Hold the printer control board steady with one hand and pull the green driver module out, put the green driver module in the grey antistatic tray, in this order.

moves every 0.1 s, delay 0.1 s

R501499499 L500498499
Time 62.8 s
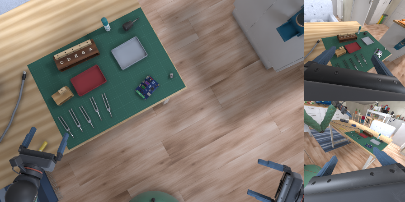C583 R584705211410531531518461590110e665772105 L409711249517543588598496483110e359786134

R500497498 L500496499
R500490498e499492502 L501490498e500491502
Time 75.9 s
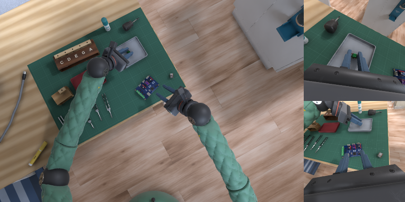C583 R508753292437558551563500578035e602755157 L473768341551567555573500432019e397754196

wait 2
L501498498
L501498498500500500516
hold
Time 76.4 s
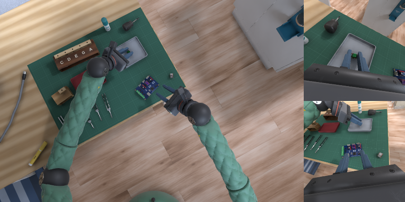C583 R508753292437558552563500578035e602755157 L473768341551567555573500432019e397754196

hold
hold
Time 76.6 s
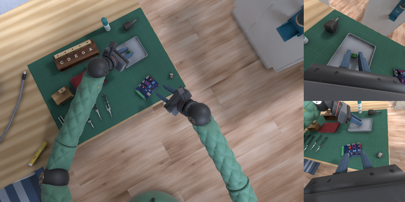C583 R508753292437558552563500578035e602755157 L473768341551567555573500432035e397754196

L500497499
L500492498
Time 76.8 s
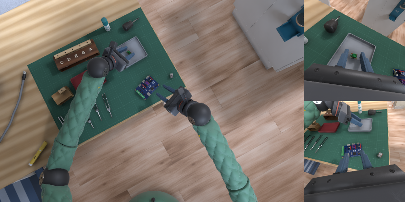C583 R508753292437558552563500578035e602755157 L473768341551567554573500432035e397754196

L499484498
L496475495
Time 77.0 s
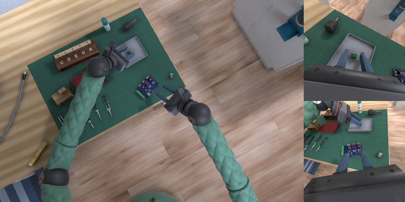C583 R508753292437558552563500578035e602755157 L473766341551567554573500432035e396753196

L493467491
L488465486
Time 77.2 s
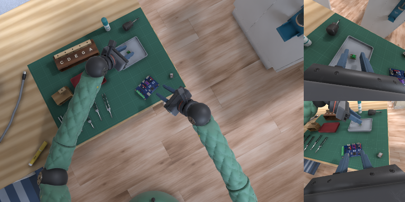C583 R508753292437558551563500578035e602755157 L472761340551567555573500432035e393751196

L486468483
L485474483e489496496
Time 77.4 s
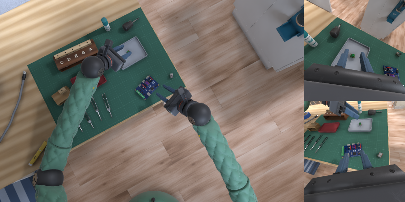C583 R508753292437558551563500578035e602755157 L469753337551567555573500432035e388749195

L489482486
L493490491
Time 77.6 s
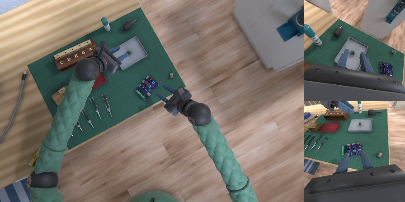C583 R508753292437558552563500578035e602755157 L466748333551567555573500432035e386748193

hold
hold
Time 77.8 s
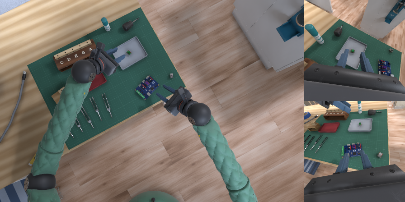C583 R508753292437558552563500578035e602755157 L464747332551567555573500432035e385748193

L501497499
hold
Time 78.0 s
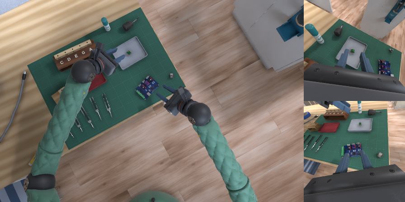C583 R508753292437558551563500578035e602755157 L464747332551567555573500432035e385748193

hold
hold
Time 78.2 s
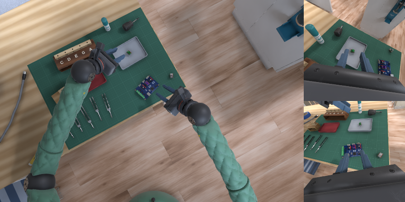C583 R508753292437558551563500578035e602755157 L464747332551567555573500432035e385748193

hold
hold
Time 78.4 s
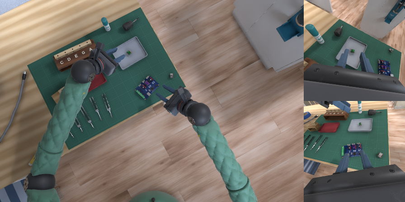C583 R508753292437558551563500578035e602755157 L464747332551567555573500432035e385748193

hold
hold
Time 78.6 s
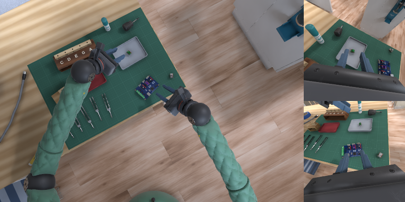C583 R508753292437558551563500578035e602755157 L464747332551567555573500432035e385748193

hold
hold
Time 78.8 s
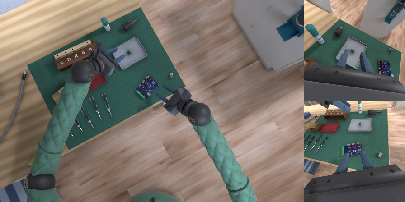C583 R508753292437558551563500578035e602755157 L464747332551567555573500432035e385748193

done
